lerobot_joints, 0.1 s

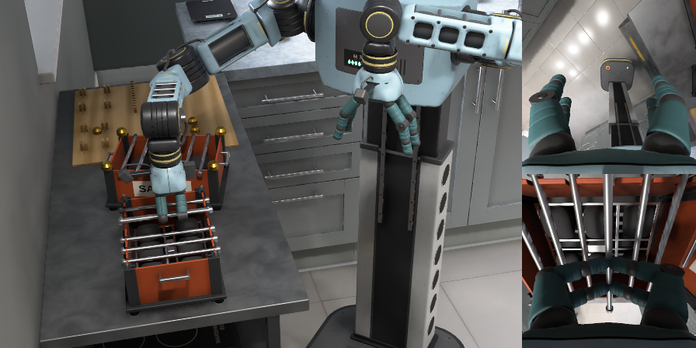R joints 63 37 -58 78 -114 100 -7, 556 -246 107, 0 0 -100, -77 -63 0, 0, tips 19 -7 107, 19 7 107, -19 7 107, -19 -7 107. L joints 111 40 -88 111 -69 98 -16, 397 109 296, 0 0 -100, 0 -100 0, 112, tips 19 66 131, 19 -66 131, -19 -66 131, -19 66 131. Torso joints 791. Base. Camera 1554 549 960, -74 -44 -51, -49 87 -4
{"right_j1.pos": 63.3, "right_j2.pos": 37.5, "right_j3.pos": -57.5, "right_j4.pos": 77.8, "right_j5.pos": -114.2, "right_j6.pos": 99.7, "right_j7.pos": -7.0, "right_grip.pos": 0, "right_thumb_x.pos": 18.6, "right_thumb_y.pos": -7.3, "right_thumb_z.pos": 107.0, "right_index_x.pos": 18.6, "right_index_y.pos": 7.4, "right_index_z.pos": 107.2, "right_middle_x.pos": -18.6, "right_middle_y.pos": 7.5, "right_middle_z.pos": 107.2, "right_ring_x.pos": -18.6, "right_ring_y.pos": -7.2, "right_ring_z.pos": 107.1, "left_j1.pos": 111.3, "left_j2.pos": 39.7, "left_j3.pos": -88.0, "left_j4.pos": 111.4, "left_j5.pos": -68.9, "left_j6.pos": 98.3, "left_j7.pos": -16.4, "left_grip.pos": 100, "left_thumb_x.pos": 18.6, "left_thumb_y.pos": 66.1, "left_thumb_z.pos": 131.0, "left_index_x.pos": 18.6, "left_index_y.pos": -66.1, "left_index_z.pos": 131.0, "left_middle_x.pos": -18.6, "left_middle_y.pos": -66.1, "left_middle_z.pos": 131.0, "left_ring_x.pos": -18.6, "left_ring_y.pos": 66.1, "left_ring_z.pos": 131.0, "t1.pos": 791.3, "forward.pos": 0.0, "left.pos": 0.0, "turn_left.pos": 0.0}

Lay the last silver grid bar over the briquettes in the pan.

{"right_j1.pos": 63.0, "right_j2.pos": 37.5, "right_j3.pos": -57.7, "right_j4.pos": 77.5, "right_j5.pos": -114.3, "right_j6.pos": 99.2, "right_j7.pos": -7.2, "right_grip.pos": 0, "right_thumb_x.pos": 18.6, "right_thumb_y.pos": 1.0, "right_thumb_z.pos": 100.7, "right_index_x.pos": 18.6, "right_index_y.pos": -5.7, "right_index_z.pos": 96.5, "right_middle_x.pos": -18.6, "right_middle_y.pos": -5.7, "right_middle_z.pos": 95.9, "right_ring_x.pos": -18.6, "right_ring_y.pos": 6.5, "right_ring_z.pos": 95.3, "left_j1.pos": 111.3, "left_j2.pos": 39.7, "left_j3.pos": -88.0, "left_j4.pos": 111.4, "left_j5.pos": -68.9, "left_j6.pos": 98.3, "left_j7.pos": -16.4, "left_grip.pos": 100, "left_thumb_x.pos": 18.6, "left_thumb_y.pos": 66.1, "left_thumb_z.pos": 131.0, "left_index_x.pos": 18.6, "left_index_y.pos": -66.1, "left_index_z.pos": 131.0, "left_middle_x.pos": -18.6, "left_middle_y.pos": -66.1, "left_middle_z.pos": 131.0, "left_ring_x.pos": -18.6, "left_ring_y.pos": 66.1, "left_ring_z.pos": 131.0, "t1.pos": 791.3, "forward.pos": -0.1, "left.pos": -0.1, "turn_left.pos": 0.0}
